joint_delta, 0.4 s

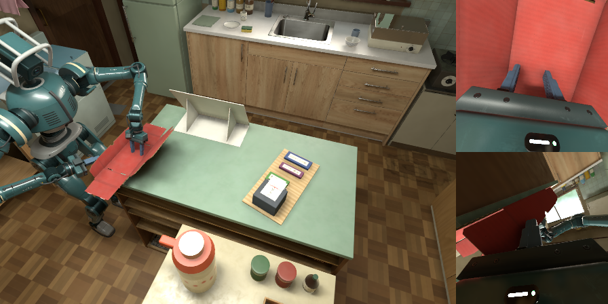R joints 12 69 -59 136 46 0 -166, 303 -68 917, 40 89 -21, -83 45 32, 0. L joints 90 38 -106 104 -85 57 -28, 437 75 877, 0 -34 -94, -100 1 0, 48. Torso joints 387. Base. Camera 1269 -648 1945, -25 62 -74, 93 37 -1

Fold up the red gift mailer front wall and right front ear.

R669468470511547270530500 L492497493497492495497501 B500500500
